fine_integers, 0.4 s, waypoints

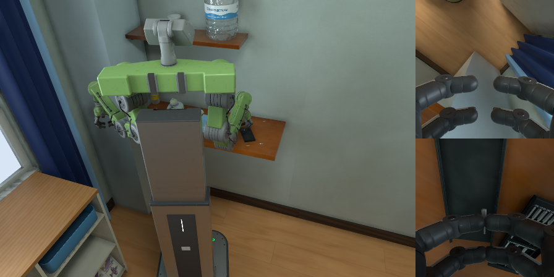R 473 -332 965, 23 -3 -97, -27 96 -10, 0, tips 18 -7 130, 18 7 130, -18 6 129, -18 -5 129. L 368 484 1069, 1 0 -100, -34 94 0, 14, tips 18 15 131, 18 -14 130, -18 -14 130, -18 15 130. Base. Camera -1094 -211 2093, 79 5 -61, 3 -100 -4
47306,-33204,96513,-4127,28818,-985,0,1842,-681,13004,1842,713,13020,-1842,632,12921,-1842,-549,12937,36836,48397,106948,-5389,30886,-21,1390,1842,1542,13070,1842,-1448,13019,-1842,-1449,13020,-1842,1452,13020,0,0,0

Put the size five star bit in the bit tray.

51038,-27086,95277,1263,27939,-432,12,1842,-194,12706,1842,-82,12521,-1842,-66,12523,-1842,147,12540,36792,48378,106965,-5320,30963,-91,1404,1842,1617,12908,1842,-1473,13033,-1842,-1473,13033,-1842,1475,13033,5,-11,-1
